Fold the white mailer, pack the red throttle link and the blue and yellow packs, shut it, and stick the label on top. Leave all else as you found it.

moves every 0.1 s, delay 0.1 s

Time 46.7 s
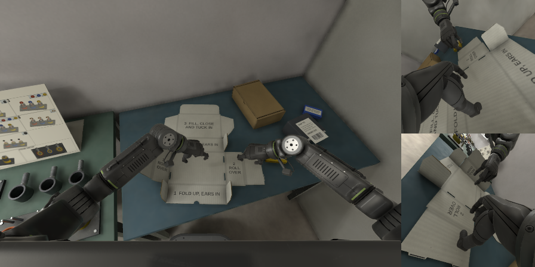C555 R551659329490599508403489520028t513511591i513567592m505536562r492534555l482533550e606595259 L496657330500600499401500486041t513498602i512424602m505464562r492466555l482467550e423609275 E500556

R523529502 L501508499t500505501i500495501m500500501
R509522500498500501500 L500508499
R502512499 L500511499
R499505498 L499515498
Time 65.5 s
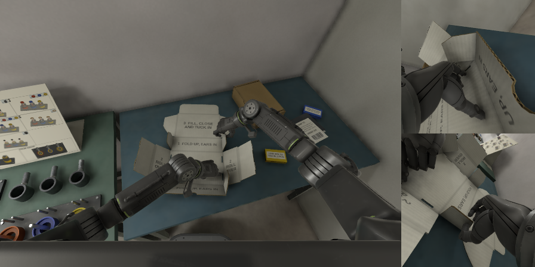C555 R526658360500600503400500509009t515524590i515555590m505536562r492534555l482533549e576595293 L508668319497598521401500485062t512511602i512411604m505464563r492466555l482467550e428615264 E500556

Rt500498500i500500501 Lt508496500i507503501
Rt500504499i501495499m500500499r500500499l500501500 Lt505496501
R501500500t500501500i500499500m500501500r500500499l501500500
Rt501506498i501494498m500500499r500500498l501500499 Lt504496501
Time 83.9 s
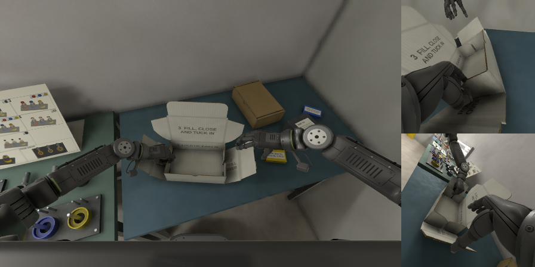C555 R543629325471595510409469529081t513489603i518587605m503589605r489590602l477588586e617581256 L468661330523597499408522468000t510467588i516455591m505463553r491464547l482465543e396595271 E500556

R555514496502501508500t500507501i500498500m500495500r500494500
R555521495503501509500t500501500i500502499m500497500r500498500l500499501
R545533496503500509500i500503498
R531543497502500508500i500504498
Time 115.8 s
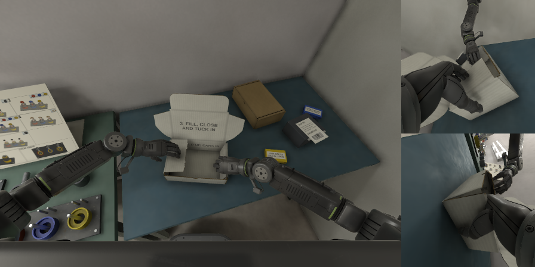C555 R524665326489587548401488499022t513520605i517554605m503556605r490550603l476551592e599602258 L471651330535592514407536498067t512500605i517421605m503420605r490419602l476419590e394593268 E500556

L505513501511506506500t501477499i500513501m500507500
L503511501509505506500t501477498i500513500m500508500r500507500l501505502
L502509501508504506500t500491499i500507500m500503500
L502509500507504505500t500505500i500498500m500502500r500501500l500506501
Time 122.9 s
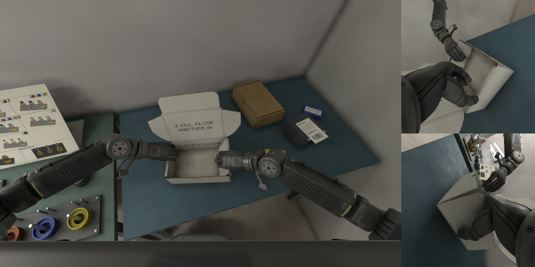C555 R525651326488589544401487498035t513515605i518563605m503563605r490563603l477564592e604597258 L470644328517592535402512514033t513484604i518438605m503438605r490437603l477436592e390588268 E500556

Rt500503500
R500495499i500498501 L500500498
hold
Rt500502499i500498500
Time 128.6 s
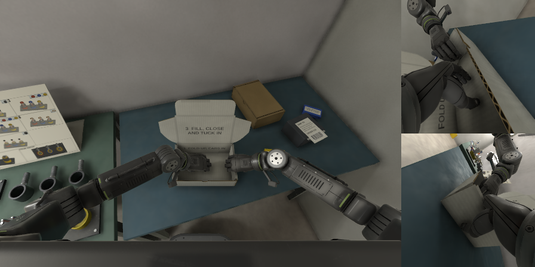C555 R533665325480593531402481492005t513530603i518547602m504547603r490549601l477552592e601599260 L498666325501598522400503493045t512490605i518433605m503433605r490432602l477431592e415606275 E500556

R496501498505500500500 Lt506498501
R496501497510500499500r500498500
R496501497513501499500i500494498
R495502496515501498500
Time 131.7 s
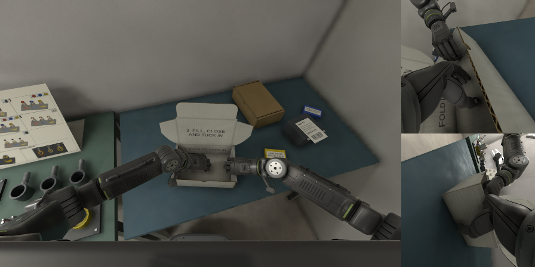C555 R533665325484588546401487492015t518524604i518552604m503553604r490554602l477557592e604599256 L499666325502598522400503493043t512488604i518433605m503433605r490432602l477431592e416606276 E500556

hold
R500513499t498500500 Lt507503501
Ri500501500
Lt507503501
hold
Rt500497500i500503500m500503500r500503500l500503500
R500511499t500493500i500507500m500507500r500507500l500507500
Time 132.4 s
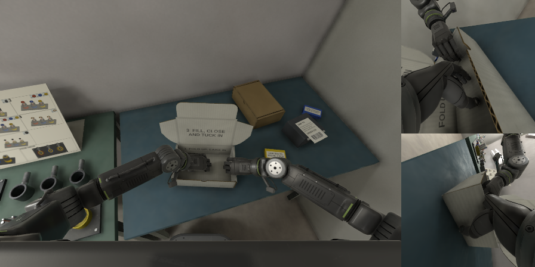C555 R533665325484588545401486492019t513523604i517555605m503555605r490556602l477557592e603599256 L499666325502598522400504493043t512488604i518433605m503433605r490432602l477431592e416606276 E500556

R500508499 Lt507504501
R499503499m500504500
R499498499
R499490499
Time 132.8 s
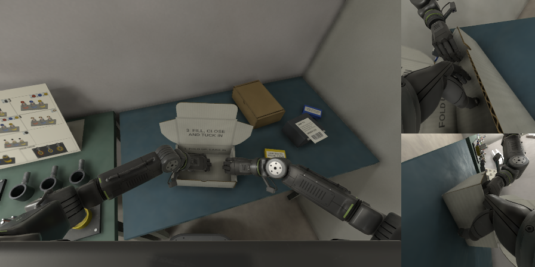C555 R533664325485588546401487492032t513517604i517562605m503562605r490562602l477564592e604599256 L499666325502598522400503493043t513489604i518433605m503433605r490432602l477431592e416606276 E500556

R499481499 L498508499
R499471499501501500500 L498502498
R499465499497501500500 L498495498
R498458498490503500500 L498482498
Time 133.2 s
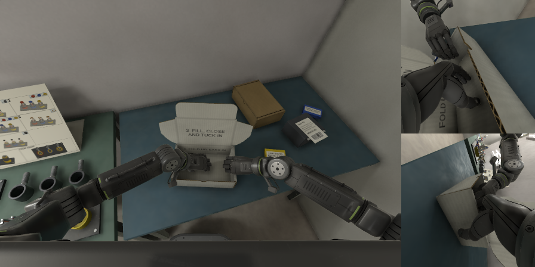C555 R533658324485587548401487492033t513517604i517562605m503562605r490563602l477564592e606597255 L498666325502598521400503493043t513489605i518433605m503433605r490432602l477431592e415606275 E500556

R498456496485504500500 L498469498t502501500
R499467495488504499500 L492461498502502498500t496498499
L484458498503505497500t494497499
R499496498498500500500 L472455498505508496500
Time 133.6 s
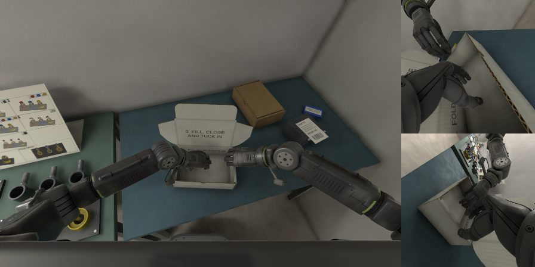C555 R532644322487593536401487498033t513517604i517562605m503562605r490563602l477564592e610591256 L498657324503598521400505494046t517491605i518433605m503433605r490432602l477431592e412604275 E500556

L465455498506510496500
L472468498
L485484499502504498500
hold
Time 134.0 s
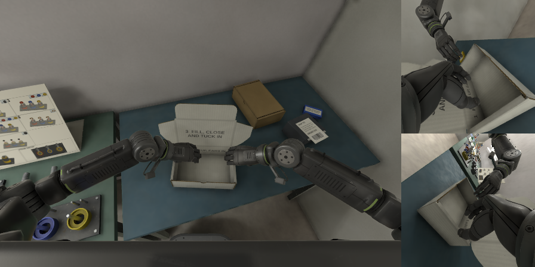C555 R532643322487593534401487498033t513517604i517562605m503562605r490563602l477564592e610591257 L488642324510596527401509504044t513489604i518433605m503433605r490432602l477431592e399595274 E500556

hold
hold
L500500499
hold
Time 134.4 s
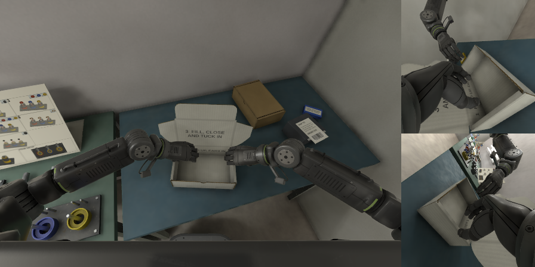C555 R532643322487593534401487498033t513517604i517562605m503562605r490563602l477564592e610591257 L487641324511596527401510505043t513489604i518433605m503433605r490432602l477431592e398594274 E500556

R499500498 L499500499
hold
hold
hold
R510502502499508500500t500494500i500506500m500506500r500505500l500506500 L482497505
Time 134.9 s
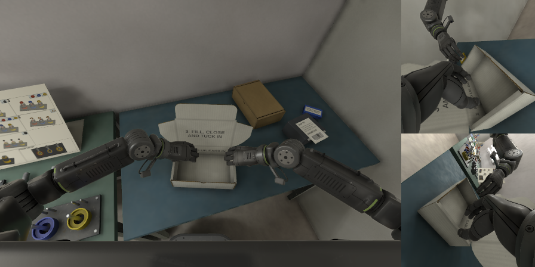C555 R532643322487593534401487498033t513517604i517562605m503562605r490563602l477564592e610591257 L487641324511596527401510505043t513489604i518433605m503433605r490432602l477431592e398594274 E500556

R520503505498516500500t500489500i500511500m500511500r500511500l500511499 L465495511
R527504506497521500500t500484500i500515500m500515500r500515500l500512498 L452493515
R528503505497522499500t500485500i500514500m500515500r500515500l500511497 L450492516
R529503505498523499500i500509500 L450492516
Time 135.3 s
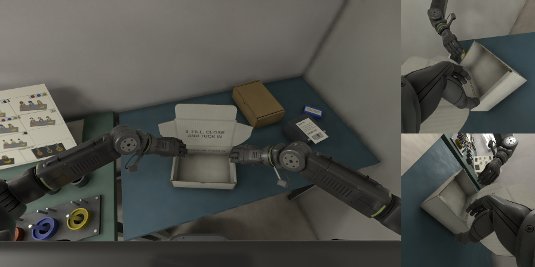C555 R539644324493594533402487517059t513503605i518576605m503575606r490576602l477576591e612590253 L475639328511596527401510505043t513489604i518433605m503433605r490432602l477431592e392589273 E500556

R528502505498523499500t500495500l500504498 L453493515
R528502505498523499500l500502499 L468496510
R527501506498522499500
R526501506498522499500 L496499500
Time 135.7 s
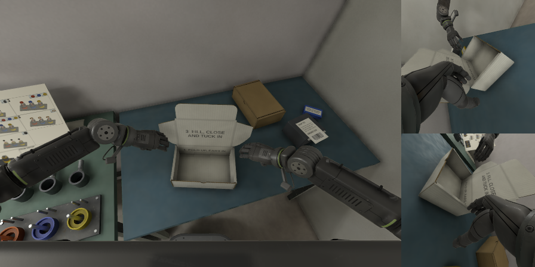C555 R550645325503595530411489544074t512496605i518582605m503583606r490583602l477582589e614588247 L460637333512596527401511505043t513489604i518433605m503433605r490432602l477431592e386582270 E500556

R526500507498522499500
R525500507498523499500
R524499507498523499500 L500500499
R523500508498523499500
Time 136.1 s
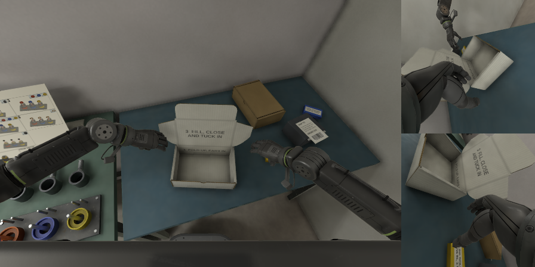C555 R560646328511596526427491567074t512496605i518582605m503583606r490583602l477583588e613591242 L460637333511596527401510505043t513489604i518433605m503433605r490432602l477431592e386582270 E500556

R523499509498522499500
R523500509498522499500
R522499510498523499500
R521500511498523499500
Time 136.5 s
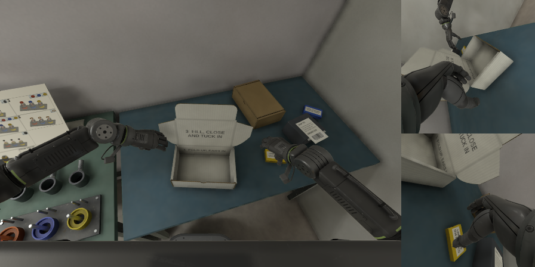C555 R569646331518597519448493585074t512496605i518582605m503583606r490583602l477583588e609595239 L460637334511596527401510505043t513489604i518433605m503433605r490432602l477431592e386582270 E500556

R520501512498523499500
R519502512499522499500
R517504512499522499500
R516507512499522499500
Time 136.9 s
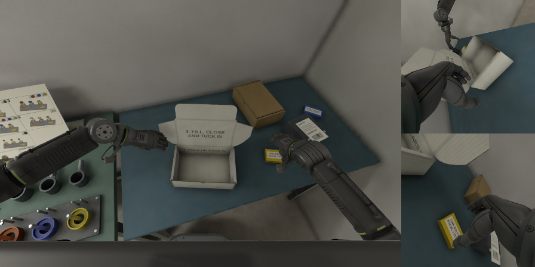C555 R576646335523597511474495597074t512496605i518582605m503583606r490583602l477583588e603602239 L460637334511596527401510505043t513489604i518433605m503433605r490432602l477431592e386582270 E500556

R513511511498523499500
R509516509498523499500
R505518506499521499500
R502513503499514499500
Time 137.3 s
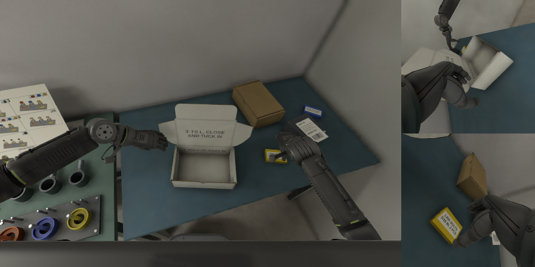C555 R581651339525597501503498600074t513496605i518582605m503583606r490583602l477583588e594608243 L460637333511596527401510505043t513489604i518433605m503433605r490432602l477431592e386582270 E500556

hold
R499501499
hold
hold
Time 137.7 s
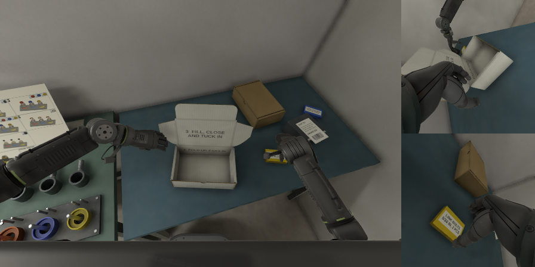C555 R581653339525597498512499599074t513496605i518582605m503583606r490583602l477583588e589611244 L460637333511596527401510505043t513489604i518433605m503433605r490432602l477431592e386582270 E500556

hold
hold
R501499499
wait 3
R501517500
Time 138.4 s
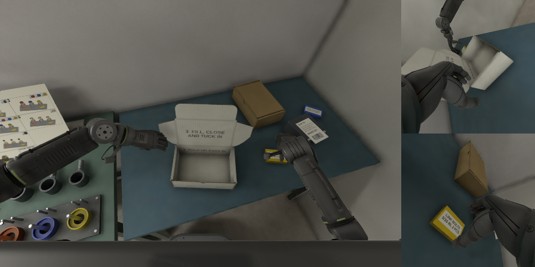C555 R581653339525597499511499599074t513496605i518582605m503583606r490583602l477583588e589611244 L460637333511596527401510505043t513489604i518433605m503433605r490432602l477431592e386582270 E500556

R502532501500501500500t500503500i500498500m500498500r500497500
R501537501t500505500i500495500m500496500r500494500l500499501
R500530500m500496500
R500518499501500500500t500504500i500496500m500495500r500494500l500497501
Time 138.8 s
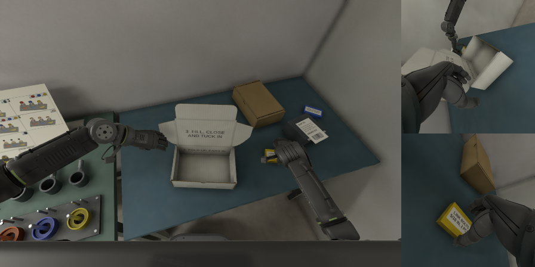C555 R582663340525597498512499599067t513500605i518578605m503580606r490579602l477583589e587613245 L460637333511596527401510505043t513489604i518433605m503433605r490432602l477431592e386582270 E500556

R500509499t500504500i500496500m500495500r500495500l500495502
Rt500504500i500495500m500495500r500495500l500495502
Rt500504500i500496500m500495500r500495500l500495501
Rt500504500i500495500m500495500r500495500l500495500
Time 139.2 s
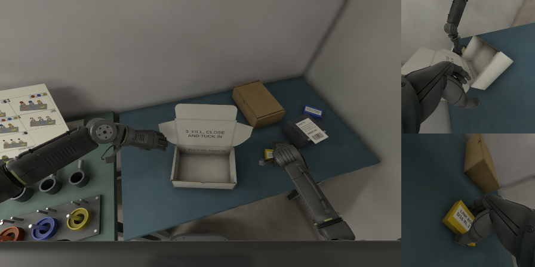C555 R582667340526597499512498599057t513504605i517573605m503574606r490572602l477575592e585613245 L460637333511596527401510505043t513489604i518433605m503433605r490432602l477431592e386582270 E500556

Rt500501500i500495500m500495500r500499500
Rt500499500i500495500m500495500r500501500l499496500
Rt500504500i500499500m500500499r500499500
Rt500511500i500498500m500500499
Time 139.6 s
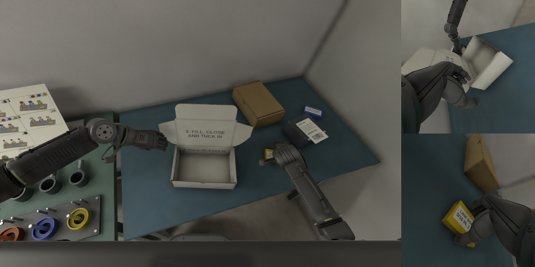C555 R582667340526597499512498599054t513503604i517570605m503569606r490571602l477569592e585613244 L460637333511596527401510505043t513489604i518433605m503433605r490432602l477431592e386582270 E500556

Rt501518499i500495500m500498499
Ri500493500m500496500r500498500
Rt500516499i500491500m500494500l500498500
R500498499i500491499r500497500
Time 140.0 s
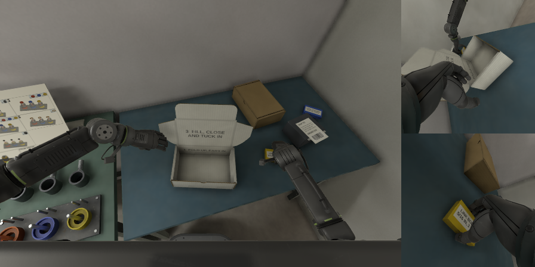C555 R582667340526597499512498599051t513507605i517571606m503571605r490571602l477568592e585613245 L460637334511596527401510505043t513489604i518433605m503433605r490432602l477431592e386582270 E500556

R500496499m500494499
R501489499
R501480499
R500468499
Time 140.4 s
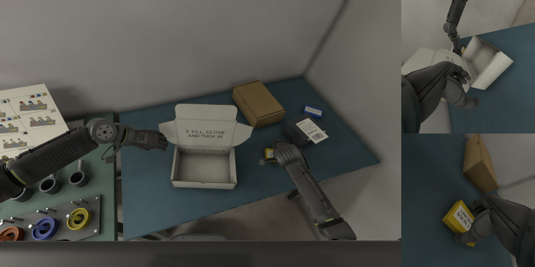C555 R582665340525597499512498599051t513506605i517570605m503570605r490570602l477566592e585613244 L460637333511596527401510505043t513489604i518433605m503433605r490432602l477431592e386582270 E500556

R500462499
R500470499
hold
hold
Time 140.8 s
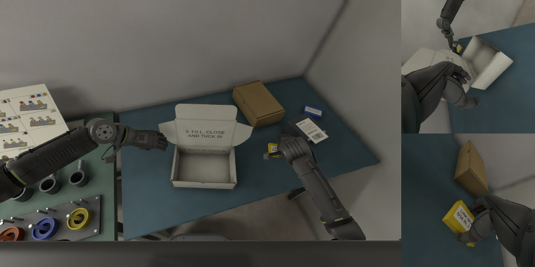C555 R582654340525597499512498599051t513506605i517570605m503570605r490570602l477566592e588612244 L460637333511596527401510505043t513489604i518433605m503433605r490432602l477431592e386582270 E500556

hold
hold
R488486494500492500500
R475473489500485500500
R465467483501480500500
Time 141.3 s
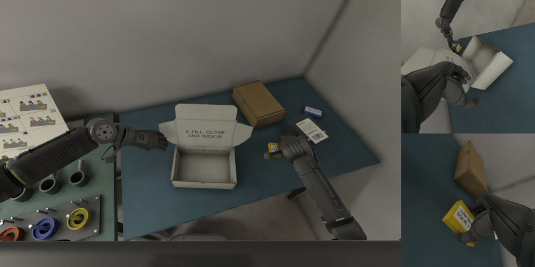C555 R581652339526597499510498600051t513506605i517570605m503570605r490570602l477566592e589611244 L460637333511596527401510505043t513489604i518433605m503433605r490432602l477431592e386582269 E500556

R461469480501478500500
R459473478500478500500
R458475478500478500500
R456478479500478500500
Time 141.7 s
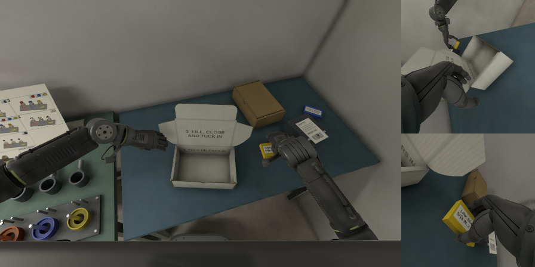C555 R568641334526596507484497599051t513506605i517570605m503570605r490570602l477566592e594609241 L460637333511596527401510505043t513489604i518433605m503433605r490432602l477431592e386582270 E500556

R456479479500478501500
R455482480500478501500
R454484482500477501500
R453487485500477500500
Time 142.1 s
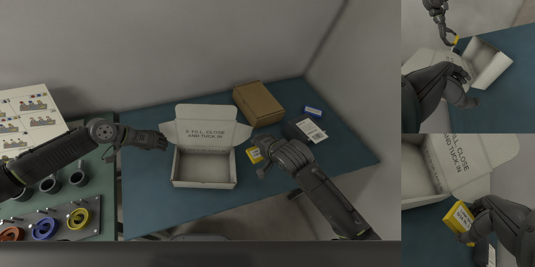C555 R552634327523596513458497591051t513506605i517570605m503570605r490570602l477566592e596607241 L460637334511596527401510505043t513489604i518433605m503433605r490432602l477431592e386582270 E500556

R452490487500478500500t499516499
R451494490500478500500
R450497492500478501500
R451500495500478501500
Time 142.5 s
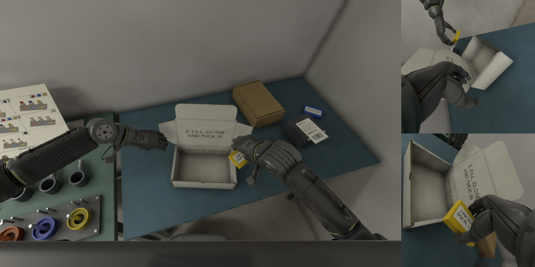C555 R534630323519596519435498576051t513506605i517570605m503570605r490570602l477566592e593609247 L460637334511596527401510505043t513489604i518433605m503433605r490432602l477431592e386582270 E500556

R451502497500478501500
R452505499499477500500
R453508501499477500500
R454512503500478500500
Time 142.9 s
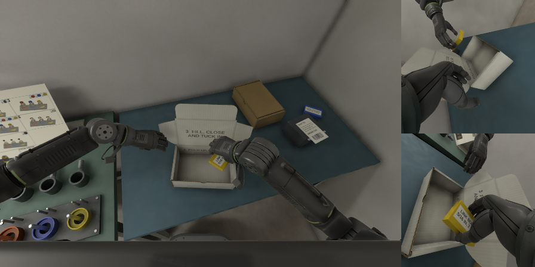C555 R517631322513596523417498555051t513506605i517570605m503570605r490570602l477566592e586611256 L460637333511596527401510505043t513489604i518433605m503433605r490432602l477431592e386582270 E500556

R455515504500478501500
R457518506500478501500
R461522506499478501500
R469530506499481501500
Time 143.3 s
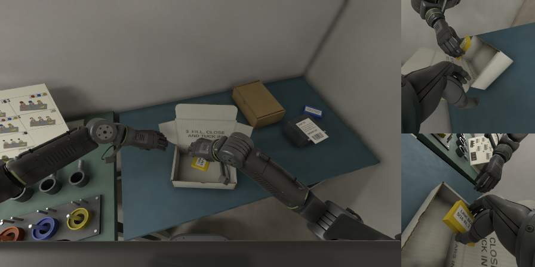C555 R500636324507596525405499531051t513506605i517570605m503570605r490570602l477566592e578612265 L460637333511596527401510505043t513489604i518433605m503433605r490432602l477431592e386582270 E500556

R478539504500484501500
R488549502500490501500
R496554501
R499549499
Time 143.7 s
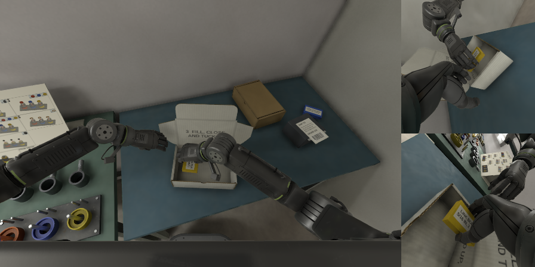C555 R491650326501597525401499511051t513506605i517570605m503570605r490570602l477566592e573611270 L460637333511596527401510505043t513489604i518433605m503433605r490432602l477431592e386582269 E500556

R501539499t500512499i500494500m500497500
R501524499t500504500i500498500m500499500r500499500
R501512499t500499500i500501500m500501500r500501500l500501500
R500504499t500499500i500501500m500501500r500502500l500502500
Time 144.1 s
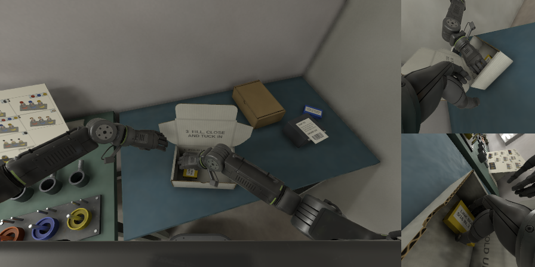C555 R491665326501597525400498510052t513506605i517570605m503570606r490570602l477566592e571613268 L460637333511596527401510505043t513489604i518433605m503433605r490432602l477431592e386582269 E500556

Rt500499500i500502500m500502500r500502500l500503500
Rt500498500i500502500m500503500r500503500l500503500
Rt500495500i500507500m500507500r500507500l500506500
Rt500494500i500508500m500508500r500508500l500512497
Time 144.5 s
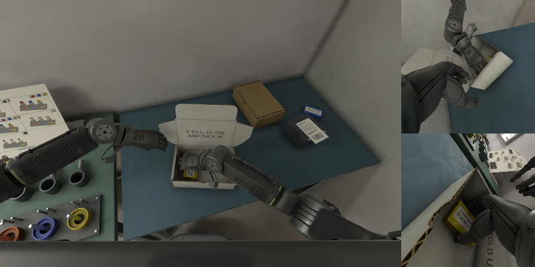C555 R491666326501597525400498510056t513503605i517572605m503572605r490572602l477569592e570613268 L460637333511596527401510505043t513489604i518433605m503433605r490432602l477431592e386582269 E500556

Rt500497500
Rt500499500
hold
hold
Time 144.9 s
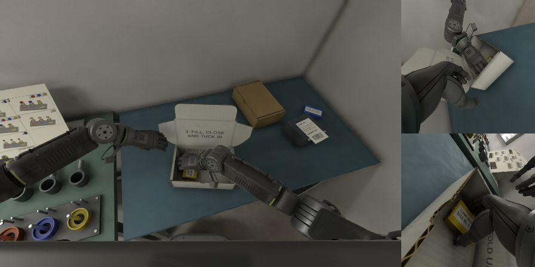C555 R491666326501597525400498510069t513498605i517580605m503580606r490580602l477581589e570613268 L460637333511596527401510505043t513489604i518433605m503433605r490432602l477431592e386582269 E500556

R501486499
R501471499
R501453499
R503444498500501500500t500497500i500503500m500503500r500503500l500502499
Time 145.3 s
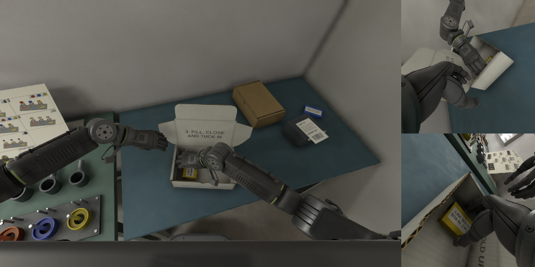C555 R491660326501597525400498510069t513498605i517580605m503580605r490580602l477581589e571613269 L460637333511596527401510505043t513489604i518433605m503433605r490432602l477431592e386582269 E500556

R511449497500506500500
R521461495500511500500t500498500
R533477492500517500500e520502479
R542488490500520500500e523503470
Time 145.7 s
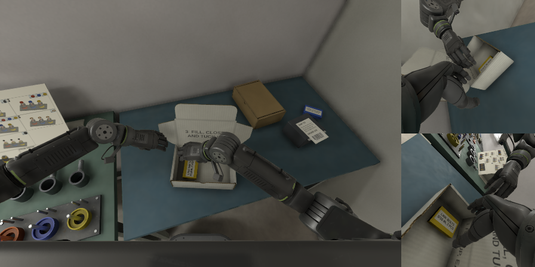C555 R495643325503597525402498518075t513495605i518583605m503583605r490583602l477583588e576611269 L460637333511596527401510505043t513489604i518433605m503433605r490432602l477431592e386582269 E500556

R547496489500522500500
R548500489500522499500
R547501489500522499500
R547502490500522499500
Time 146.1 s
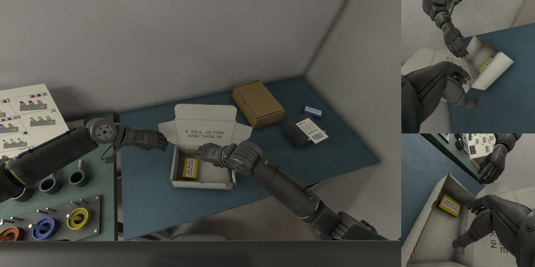C555 R511641321509597524410498544075t513495605i518583605m503583605r490583602l477583588e584612258 L460637333511596527401510505043t513489604i518433605m503433605r490432602l477431592e386582270 E500556

R547503490500522500500
R547503489500523500500
R547504489500523499500
R547504489500523499500
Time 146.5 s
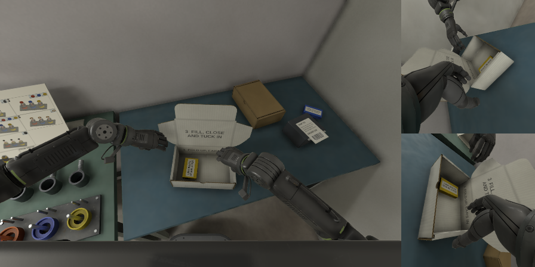C555 R528642318515597520426498567075t513495605i518583605m503583605r490583602l477583588e592609245 L460637333511596527401510505043t513489604i518433605m503433605r490432602l477431592e386582270 E500556

R547505490500522499500
R547505489500522499500
R547505489500522499500
R547504489500522499500
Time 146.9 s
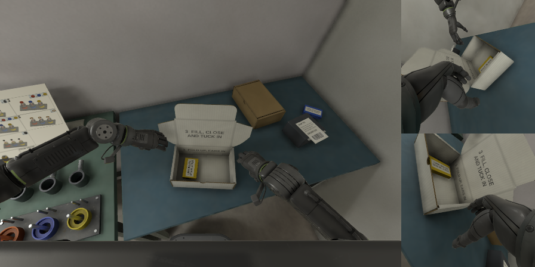C555 R545643314520597515447498584075t513495605i518583605m503583605r490583602l477583588e597606233 L460637334511596527401510505043t513489604i518433605m503433605r490432602l477431592e386582270 E500556

R547505490500522499500
R547505490500523499500
R547505489500523499500
R547505489500523499500
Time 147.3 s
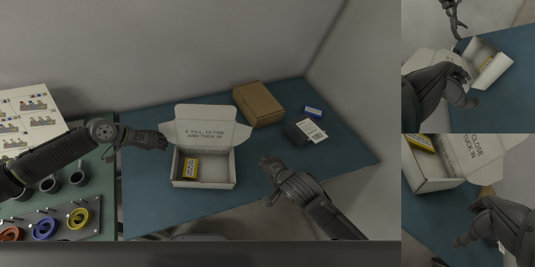C555 R562645310523597509472498596075t513495605i518583605m503583605r490583602l477583588e600602223 L460637334511596527401510505043t513489604i518433605m503433605r490432602l477431592e386582270 E500556

R547505489500522499500
R548506489500522499500
R548506489500523499500
R548506489500523499500
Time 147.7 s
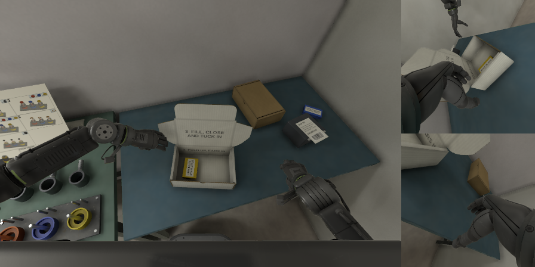C555 R578646306525597502499498600075t513495605i518583605m503583605r490583602l477583588e599599214 L460637334511596527401510505043t513489604i518433605m503433605r490432602l477431592e386582270 E500556

R547505489500523500500
R547505489500522500500
R547505489500522499500
R548506489499523499500
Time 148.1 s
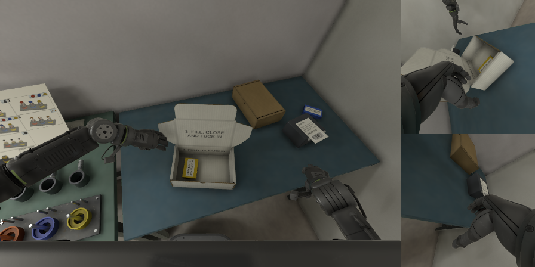C555 R595648302524597496526498596075t513495605i518583605m503583605r490583602l477583588e597598209 L460637334511596527401510505043t513489604i518433605m503433605r490432602l477431592e386582270 E500556

R548505489499523499500
R548505489500523500500
R547505489500522499500
R547505489500522499500e498504506
